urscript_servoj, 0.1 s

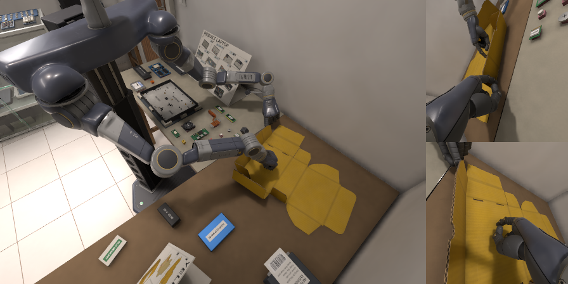R joints -12 64 -75 36 63 -45 1, 586 139 16, -7 -5 -100, 69 72 -8, 0, tips 33 78 94, 29 110 121, 5 40 64, -10 37 59, -22 37 55. L joints 63 42 -46 56 73 -78 -100, 522 407 12, 27 1 -96, -44 89 -11, 0, tips 33 -78 94, 29 -110 121, 5 -41 64, -10 -37 59, -22 -38 54. Torso joints 602. Base. Camera 648 -389 805, -32 53 -78, 87 50 -2
servoj([-0.2107, 1.1233, -1.3177, 0.6249, 1.1063, -0.7864, 0.0247]) # right
rq_move(255) # right
set_thumb([0.033, 0.078, 0.094]) # right
set_index([0.029, 0.110, 0.121]) # right
set_middle([0.005, 0.040, 0.064]) # right
set_ring([-0.010, 0.037, 0.059]) # right
set_little([-0.022, 0.037, 0.055]) # right
servoj([1.0952, 0.7404, -0.7990, 0.9775, 1.2819, -1.3536, -1.7450]) # left
rq_move(255) # left
set_thumb([0.033, -0.078, 0.094]) # left
set_index([0.029, -0.110, 0.121]) # left
set_middle([0.005, -0.041, 0.064]) # left
set_ring([-0.010, -0.037, 0.059]) # left
set_little([-0.022, -0.038, 0.054]) # left
set_torso([0.602])
set_base([0.000, 0.000, 0.0000])

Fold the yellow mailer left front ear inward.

servoj([-0.2586, 1.1311, -1.3138, 0.5463, 1.1317, -0.8195, -0.0076]) # right
set_thumb([0.033, 0.077, 0.094]) # right
set_index([0.028, 0.106, 0.123]) # right
set_little([-0.021, 0.037, 0.055]) # right
servoj([1.0471, 0.7734, -0.7852, 0.9234, 1.2948, -1.3333, -1.7475]) # left
set_index([0.029, -0.109, 0.122]) # left
set_ring([-0.010, -0.037, 0.058]) # left
